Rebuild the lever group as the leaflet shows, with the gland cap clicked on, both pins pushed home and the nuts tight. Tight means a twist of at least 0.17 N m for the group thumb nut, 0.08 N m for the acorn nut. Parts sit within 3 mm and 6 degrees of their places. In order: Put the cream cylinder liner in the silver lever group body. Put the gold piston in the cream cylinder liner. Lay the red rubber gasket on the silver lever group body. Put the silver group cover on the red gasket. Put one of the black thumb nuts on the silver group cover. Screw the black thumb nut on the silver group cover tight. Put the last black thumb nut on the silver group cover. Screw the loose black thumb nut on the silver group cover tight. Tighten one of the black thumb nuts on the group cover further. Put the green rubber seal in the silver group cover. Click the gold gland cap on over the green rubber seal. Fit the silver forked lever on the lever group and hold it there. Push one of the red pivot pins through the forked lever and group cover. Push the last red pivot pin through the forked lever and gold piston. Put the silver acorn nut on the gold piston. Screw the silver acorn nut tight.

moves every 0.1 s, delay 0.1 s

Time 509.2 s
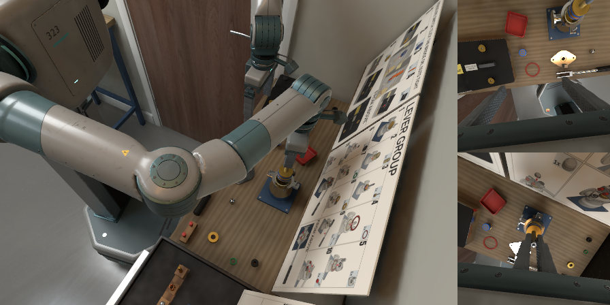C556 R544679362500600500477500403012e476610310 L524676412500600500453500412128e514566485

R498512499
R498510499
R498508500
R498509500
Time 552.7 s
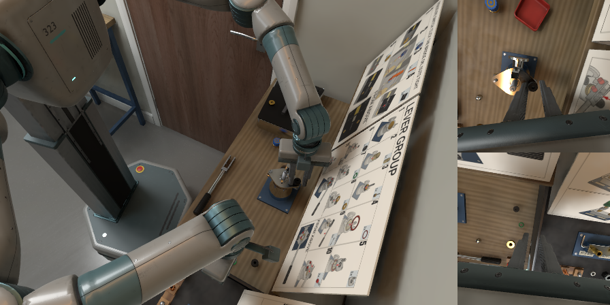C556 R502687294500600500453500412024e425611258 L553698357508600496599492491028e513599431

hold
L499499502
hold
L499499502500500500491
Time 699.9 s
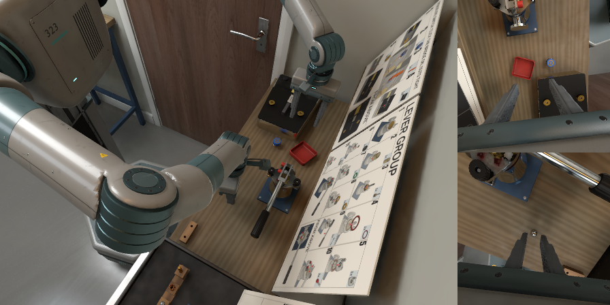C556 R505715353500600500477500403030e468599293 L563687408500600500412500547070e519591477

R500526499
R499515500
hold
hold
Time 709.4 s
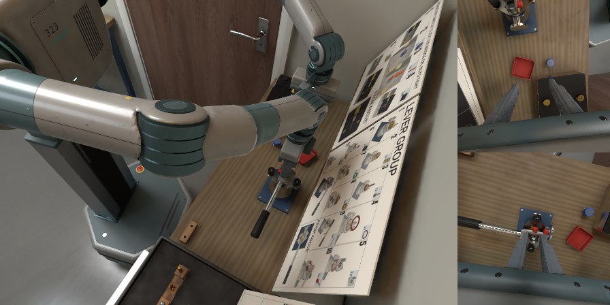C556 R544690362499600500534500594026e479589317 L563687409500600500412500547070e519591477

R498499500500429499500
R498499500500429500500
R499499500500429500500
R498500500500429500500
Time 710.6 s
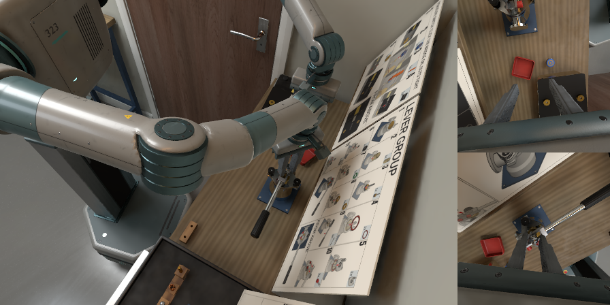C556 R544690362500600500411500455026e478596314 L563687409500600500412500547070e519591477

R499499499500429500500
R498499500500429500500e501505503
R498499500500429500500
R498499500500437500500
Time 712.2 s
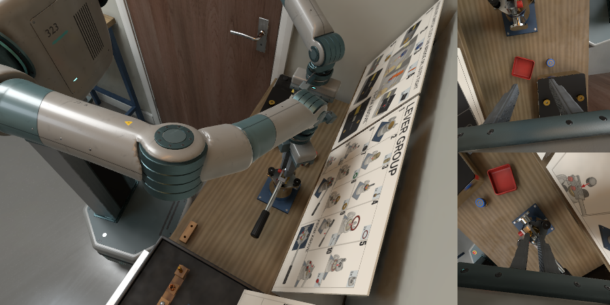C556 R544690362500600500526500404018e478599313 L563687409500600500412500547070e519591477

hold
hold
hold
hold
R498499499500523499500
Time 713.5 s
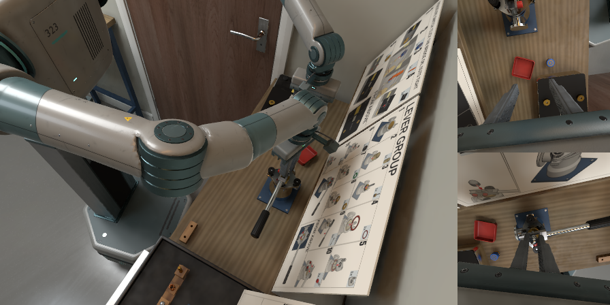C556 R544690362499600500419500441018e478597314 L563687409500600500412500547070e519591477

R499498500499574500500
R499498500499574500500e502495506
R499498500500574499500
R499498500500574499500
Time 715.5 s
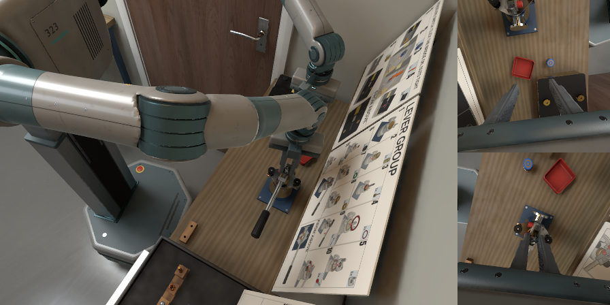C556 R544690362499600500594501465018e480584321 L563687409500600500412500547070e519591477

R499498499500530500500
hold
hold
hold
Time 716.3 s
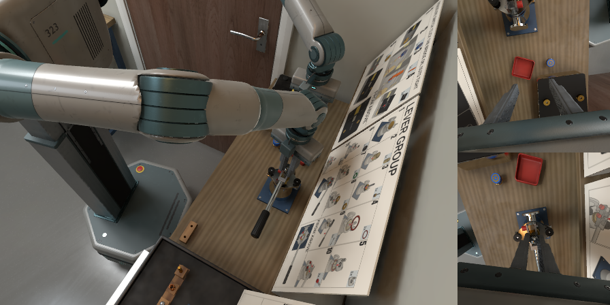C556 R545690362500600500568500427027e481579325 L563687409500600500412500547070e519591477

R497499499500500500500
R498499500500491500500
R498499500500470499500
R498499500500449500500
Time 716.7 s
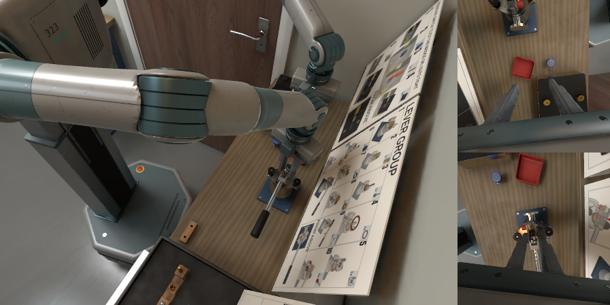C556 R545690362500600500572501430026e481579325 L563687409500600500412500547070e519591477

R498500499500434500500
R498500499500428500500
R498500500501427500500
R499499500501426499500
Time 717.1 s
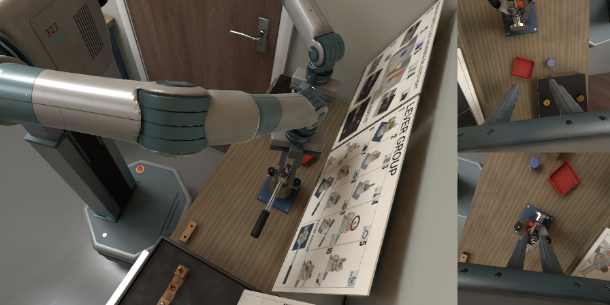C556 R544690362499600500600501494026e480583322 L563687409500600500412500547070e519591477

R498499500501426499500
R499499500500426499500
R498499499500426500500
R498500499500426500500
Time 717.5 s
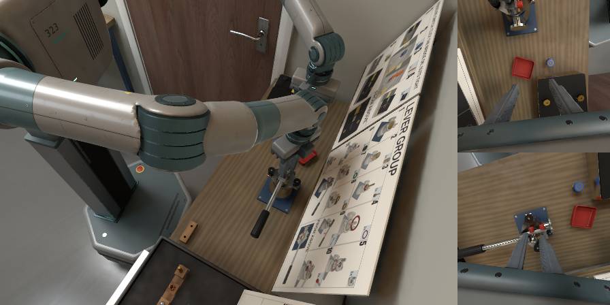C556 R544690362500600500572500569026e480587318 L563687409500600500412500547070e519591477

R499499499500426500500e500513498
R499499500501426499500
R499499500501426500500
R498499500501426500500
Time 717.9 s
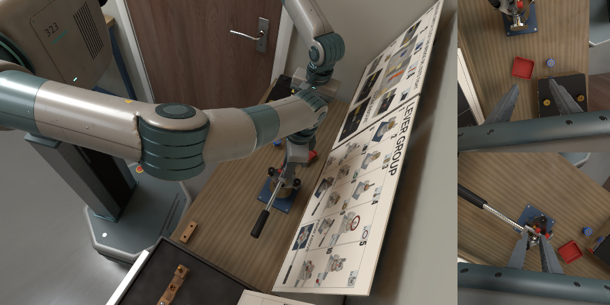C556 R544690362499600500498500600026e479590317 L563687409500600500412500547070e519591477

R498499500500426500500e500511500
R498499500500426499500
R498500500500426499500
R499499499501426500500
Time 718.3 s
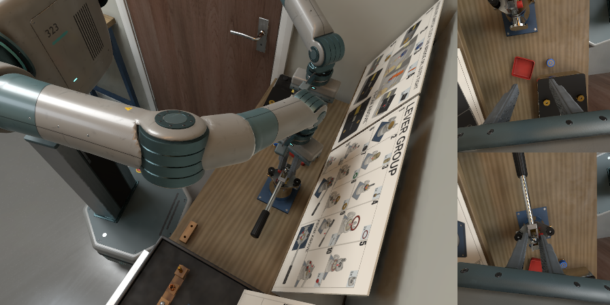C556 R544690362500600500425500566026e479593316 L563687409500600500412500547070e519591477

R499499500501426500500e501510501
R499499499500426500500
R499499500500426500500
R498499500500426500500
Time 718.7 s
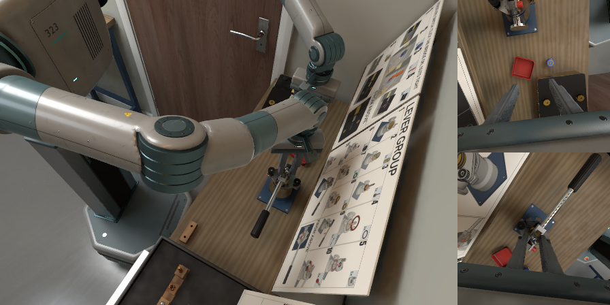C556 R544690362500600500401500489026e479595314 L563687409500600500412500547070e519591477

R498499500500426500500
R498499500500426500500
R499499499500426500500e501506503
R499499500500426500500
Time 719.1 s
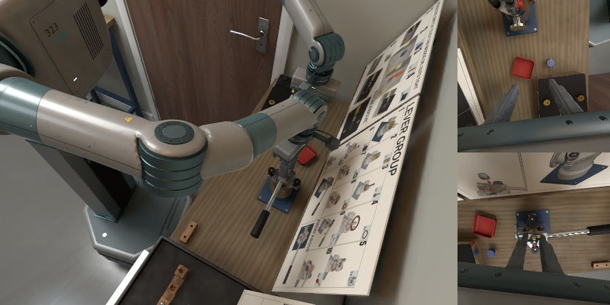C556 R544691362500600500441500419026e478597314 L563687409500600500412500547070e519591477

R499499500501426500500
R498499500501434500500
R498499499500456500500
R498499499500477500500
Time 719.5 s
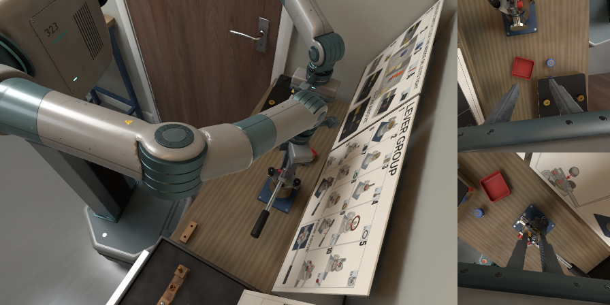C556 R544691362499600500516500401026e478598313 L563687409500600500412500547070e519591477

hold
hold
hold
R499499500500501499496
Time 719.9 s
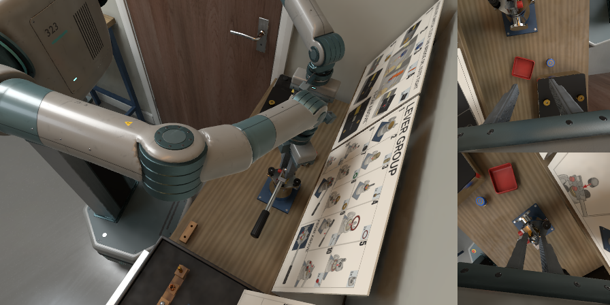C556 R544691362499600500528500404026e478599313 L563687409500600500412500547070e519591477

hold
R499499500500500499496
R499498499500500500500
R499498499500500500496
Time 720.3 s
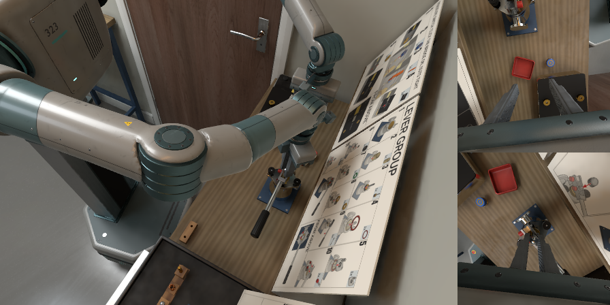C556 R544691362500600500528500404019e478599313 L563687409500600500412500547070e519591477

hold
hold
hold
R499498499500523500506
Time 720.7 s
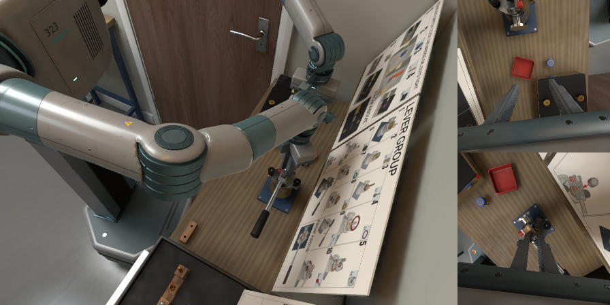C556 R544691362500600500528500404018e478599313 L563687409500600500412500547070e519591477

R499498499500546500500
R499498499500565500500e502498504
R499498499499571500500
R499498500499573500500
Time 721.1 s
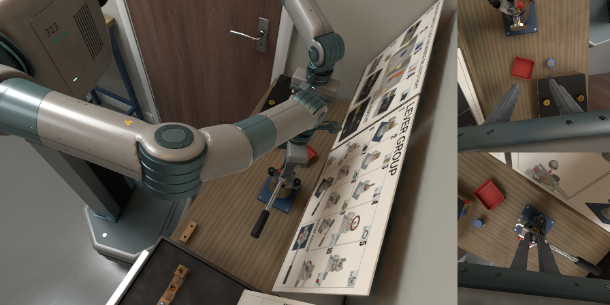C556 R544691362500600500480500402018e478599313 L563687409500600500412500547070e519591477

R499498500499574500500
R499498500500574500500e502494505
R499498500500574500500
R499498500500574500500
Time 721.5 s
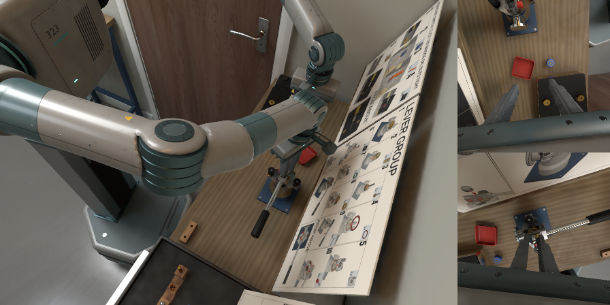C556 R544691362499600500414499448018e478597314 L563687409500600500412500547070e519592477

R499498500499574500500
R499498500499575499500
R499498500499575499500
R499498500500574499500
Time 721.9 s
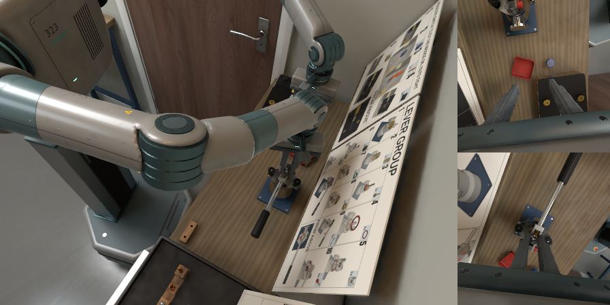C556 R544691362499600500404499529018e479594315 L563687409500600500412500547070e519591477

R499498500500574500500
R499498500500574500500e502495506
R499498500500574500500
R499498500499574499500
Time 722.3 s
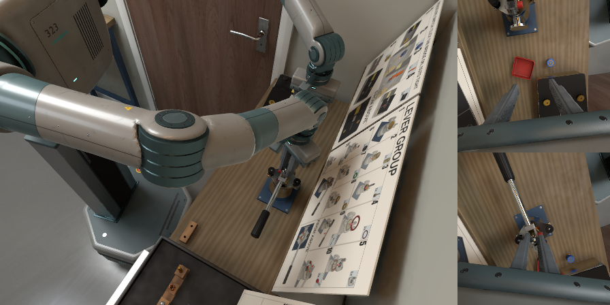C556 R544691362499600500456499590018e479593316 L563687409500600500412500547070e519591477

R500498499499574499500
R500498499499574500500
R500498499500574500500e502492508
R500498499499574500500
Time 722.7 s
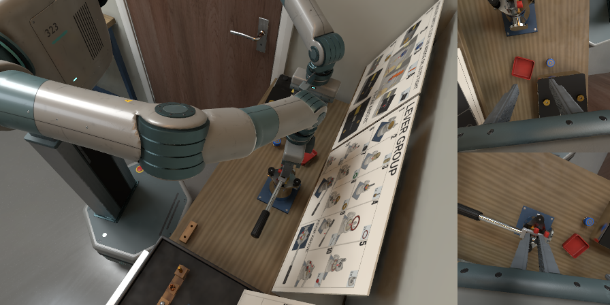C556 R544691362499600500537500593018e479590317 L563687409500600500412500547070e519591477

R499498499499574500500
R499498499499575500500
R499498499499575500500
R499498499499574500500
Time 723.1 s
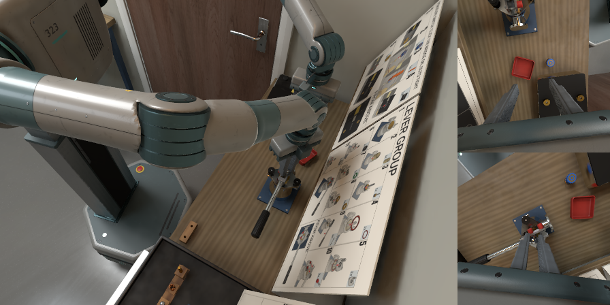C556 R544691362499600501597501525018e480585320 L563687409500600500412500547070e519591477

R499498499499574500500
R499498499499574500500
R499498499499571500500e503489515
R499498499499551500500
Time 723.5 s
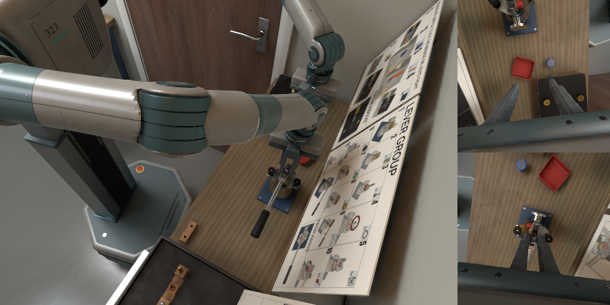C556 R544691362499600500589501455018e480583322 L563687409500600500412500547070e519591477

R499498499500529500500
hold
hold
hold
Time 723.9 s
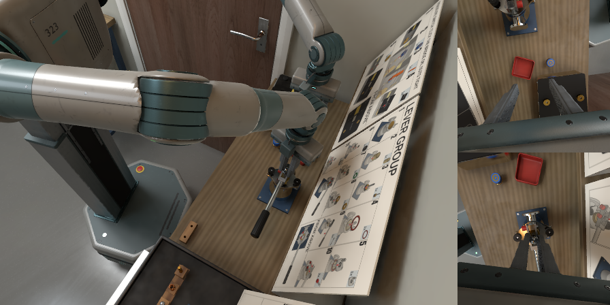C556 R544691362499600500568501427018e481580324 L563687409500600500412500547070e519591477

hold
hold
R499498499500500500514
R499498499500500500508
R498498499500500500496
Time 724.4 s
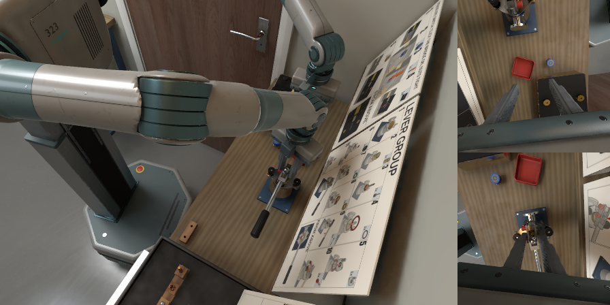C556 R545690362499600500568501427028e481580324 L563687409500600500412500547070e519591477

hold
R498499500500488500500
R498500500500468499500
R498500500500449499500
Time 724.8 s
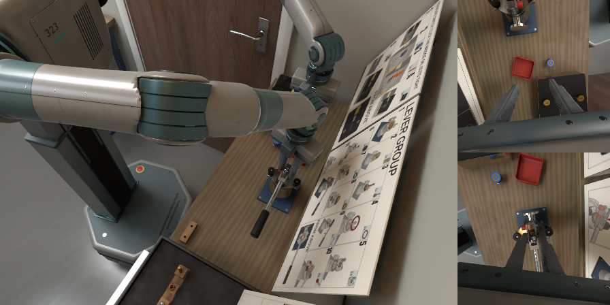C556 R545690362499600500572501431028e481580324 L563687409500600500412500547070e519591477

R498500499500438500500
R498500500500434500497
R498499500500433500500
R499499500500432499500
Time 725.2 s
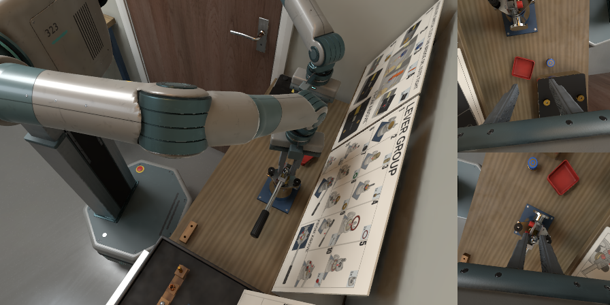C556 R544691362499600500600501491025e480583322 L563687409500600500412500547070e519591477

R498499500500432500500
R499499500501432500500
R498499499501432500500e501512498
R498500499501432500500
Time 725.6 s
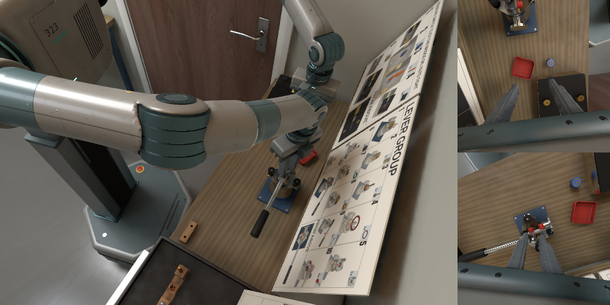C556 R544691362499600500578501562025e480587319 L563687409500600500412500547070e519591477

R499499499500432499500
R499499500500432499500
R499499500500433499500
R498499500501433500500
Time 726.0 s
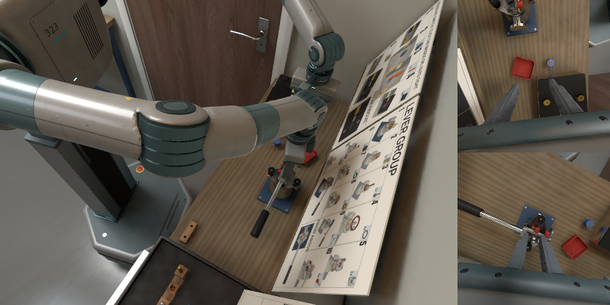C556 R544691362500600500514500599025e480589318 L563687409500600500412500547070e519591477

R498499500501432500500
R498499499500443500500
R499499499500464500500
R499499500500483500500
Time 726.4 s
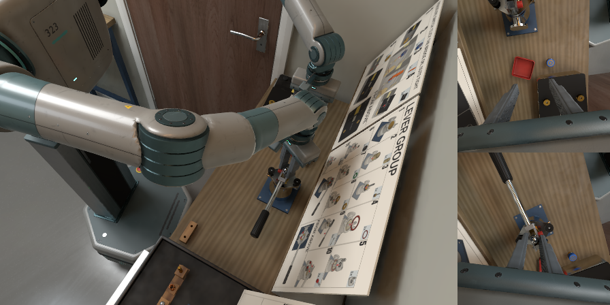C556 R544691362500600500446500584025e479592316 L563687409500600500412500547070e519591477

hold
R498499500
hold
R498499499500500500496
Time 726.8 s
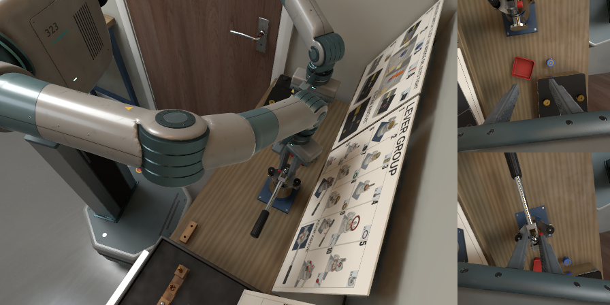C556 R544691362499600500439500579025e479593316 L563687409500600500412500547070e519591477

hold
R499499500500500500496
hold
R499499499500501500496
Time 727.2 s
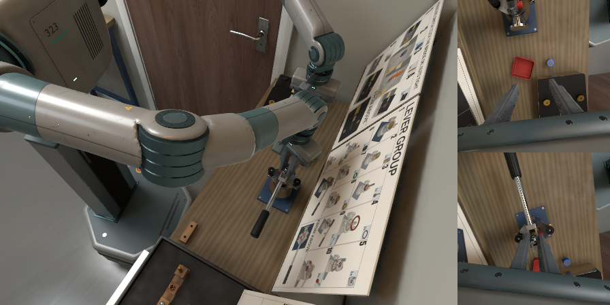C556 R544691362499600500439500579019e479593316 L563687409500600500412500547070e519591477

hold
hold
R499499499500500499500
hold
hold
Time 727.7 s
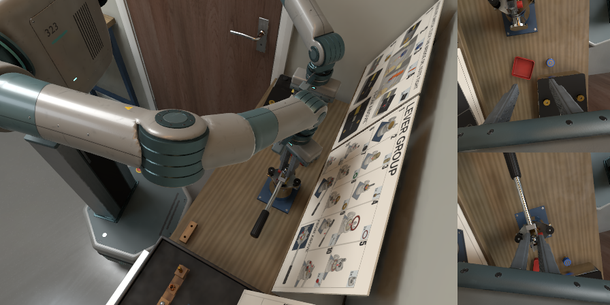C556 R544691362499600500439500580018e479593316 L563687409500600500412500547070e519591477

hold
hold
R499499499500521500500
R499499499500542500500
R499499500500560500500e503494508
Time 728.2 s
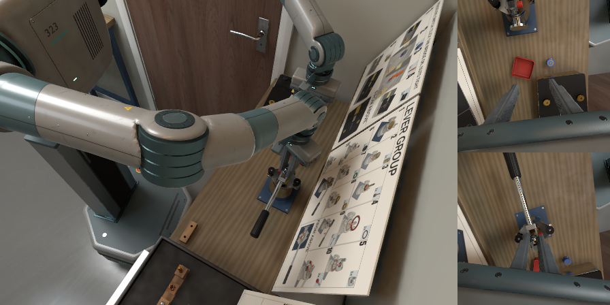C556 R544691362499600500442500582018e479593316 L563687409500600500412500547070e519591477

R499499499499566500500
R499499499499567500500
R499499499499567500500
R499499499499568500500
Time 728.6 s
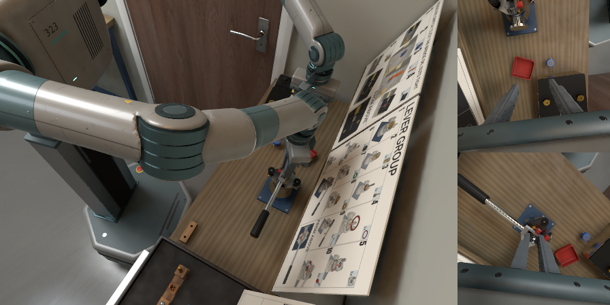C556 R544691362499600500507500600018e479590317 L563687409500600500412500547070e519591477

R499499499499568500500
R499499499499568500500
R499499499499568500500
R499499500499568500500
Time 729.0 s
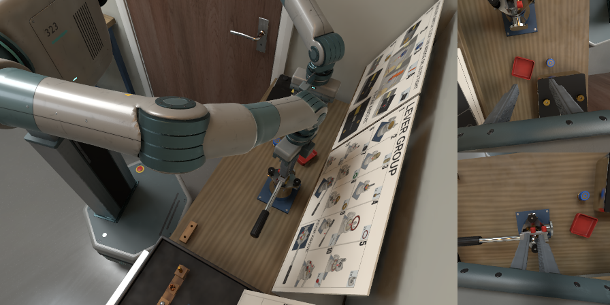C556 R544691362499600500574500567018e480587318 L563687409500600500412500547070e519591477

R499499499499568500500e503491512
R499499499499568500500
R499498500499568500500
R499498500500568500500
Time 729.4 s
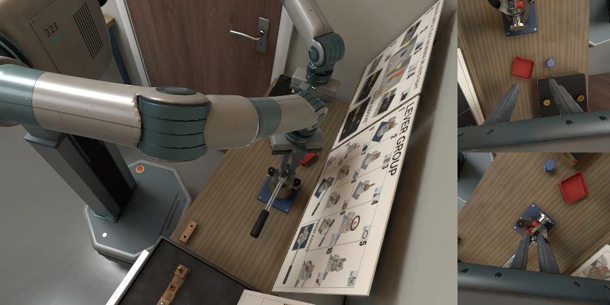C556 R544691362499600500600501498019e480584321 L563687409500600500412500547070e519591477

R499498500500564500500
R500498500500547499500
hold
hold
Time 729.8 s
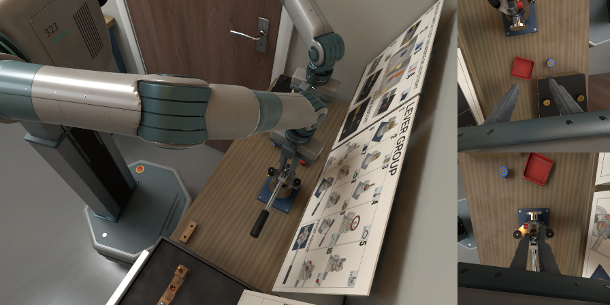C556 R544691362499600500575501433019e481580324 L563687409500600500412500547070e519591477

R499498499500503500500
hold
R499498499500500500506
hold
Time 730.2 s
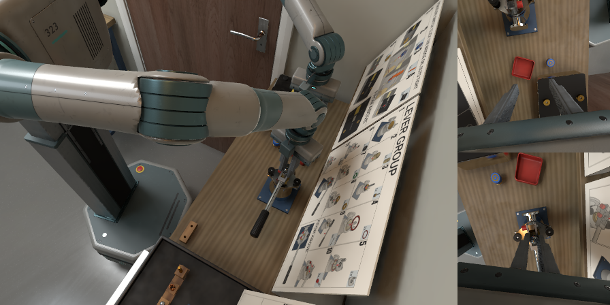C556 R544691362499600500568501427018e481580324 L563687409500600500412500547070e519591477

R499498499500500499515
R499498499500500499508
R498499500500500500496
hold
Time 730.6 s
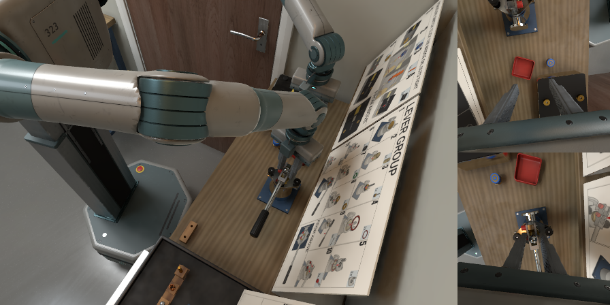C556 R544691362500600500568500427026e481579324 L563687409500600500412500547070e519591477

hold
hold
hold
hold
R499499499500500500497
